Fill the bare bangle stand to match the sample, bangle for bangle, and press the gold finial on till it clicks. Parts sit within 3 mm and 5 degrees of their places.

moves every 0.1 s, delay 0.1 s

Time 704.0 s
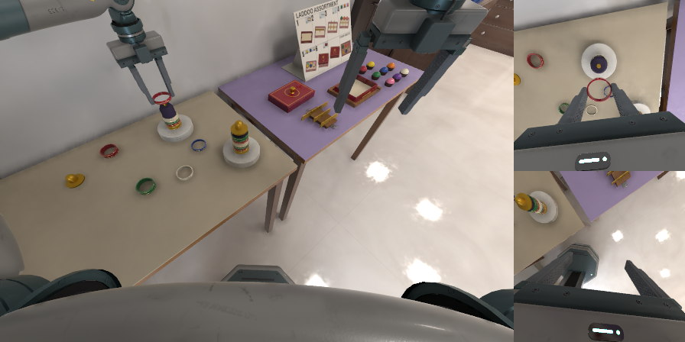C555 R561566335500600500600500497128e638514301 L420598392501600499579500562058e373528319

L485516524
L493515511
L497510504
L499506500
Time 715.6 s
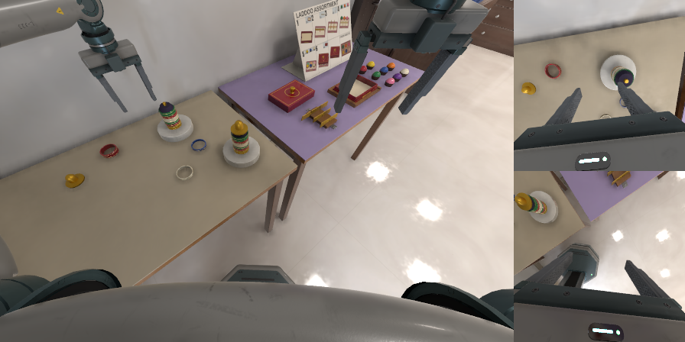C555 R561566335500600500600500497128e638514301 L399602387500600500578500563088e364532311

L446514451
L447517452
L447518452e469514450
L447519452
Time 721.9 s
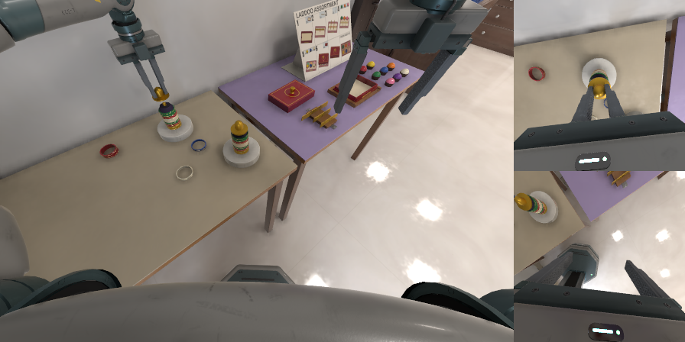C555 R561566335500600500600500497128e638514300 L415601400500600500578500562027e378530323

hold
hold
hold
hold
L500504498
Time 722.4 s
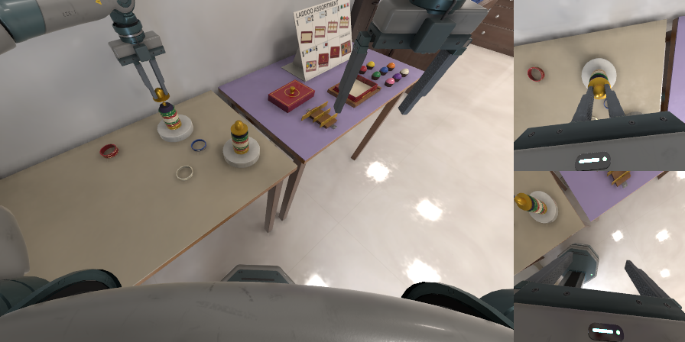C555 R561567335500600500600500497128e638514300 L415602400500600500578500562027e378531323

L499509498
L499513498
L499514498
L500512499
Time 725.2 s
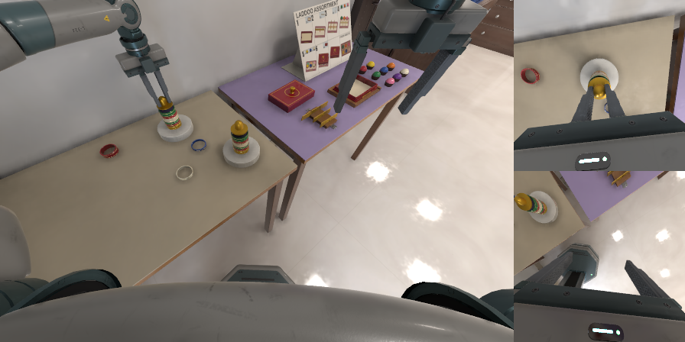C555 R561566335500600500600500497128e638514301 L415610400500600500578500562027e377535324

hold
L500498498
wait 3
L500499498500500500519
hold
L500499499
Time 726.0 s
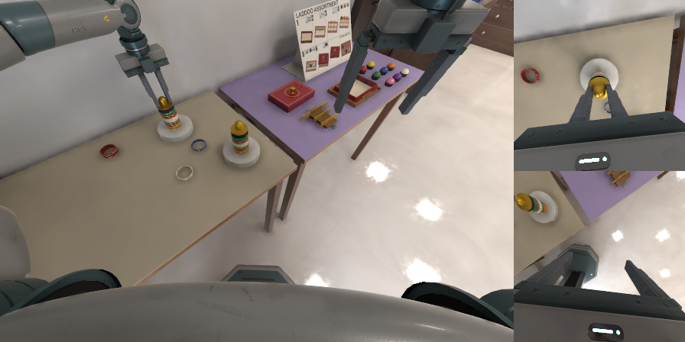C555 R561566335500600500600500497128e638514300 L415610400500600500578500562046e377535323

hold
L501499499500500500540
L501491499500500500540
L501481498500500500512
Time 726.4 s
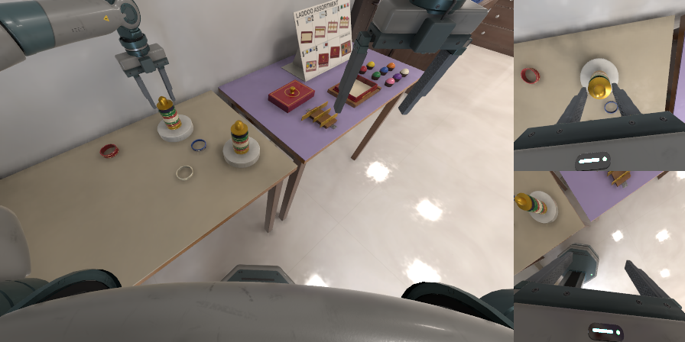C555 R561567335500600500600500497128e638514300 L415610400500600500578500562076e377535324

L501466494
L502454487
L504451473
L506453460
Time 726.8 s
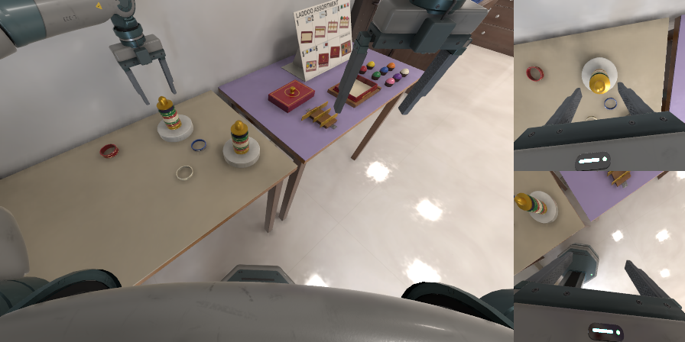C555 R561567335500600500600500497128e638514300 L415601399500600500578500562088e376531322

L507462453
L507469452e481485478
L506477459e485488482
L505484468e490491487
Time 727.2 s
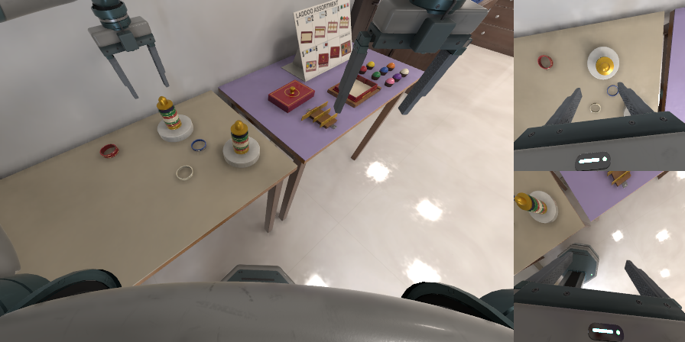C555 R561566335500600500600500497128e638514301 L417588386500600501578499562088e370525315

L504490480
L502495489
hold
hold
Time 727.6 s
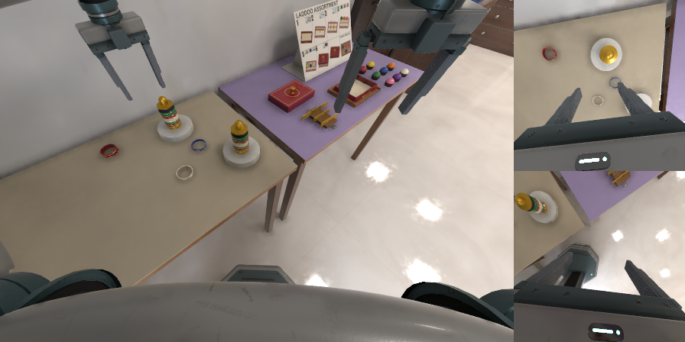C555 R561566335500600500600500497128e638514301 L419584379500600501578500562088e366523311

hold
hold
hold
hold
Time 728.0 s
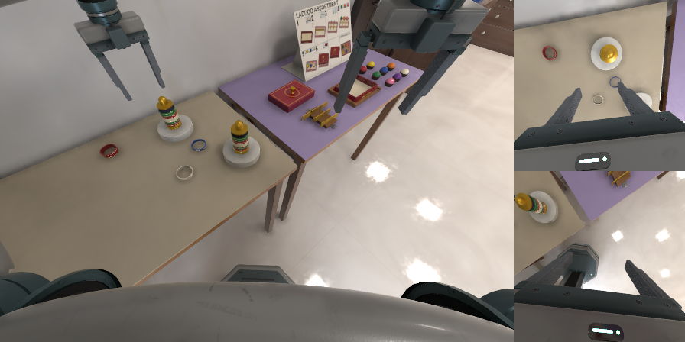C555 R561566335500600500600500497128e638514301 L419584378500600500578500562088e366523311

hold
hold
hold
hold
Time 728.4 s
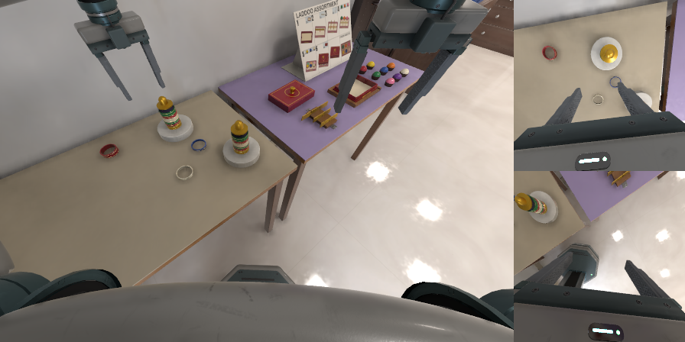C555 R561566335500600500600500497128e638514301 L419584378500600500578500562088e366523311

done
